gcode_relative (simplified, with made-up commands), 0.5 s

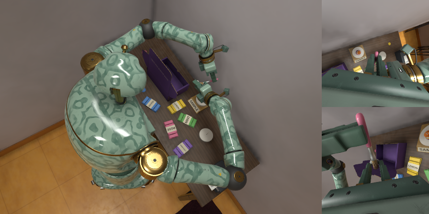R 479 -9 257, 13 87 -48, 23 -49 -84, 23. L 550 -41 302, 23 -50 -84, -53 -79 32, 8. Base. Camera -26 -336 1200, 28 30 -91, 84 -53 8

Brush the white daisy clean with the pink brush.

T1 G91 G1 X0.0 Y0.0 Z0.0 A0.0 B0.0 C0.0 S17.3
T2 G91 G1 X0.1 Y0.4 Z-0.4 A0.0 B0.0 C0.0 S5.4
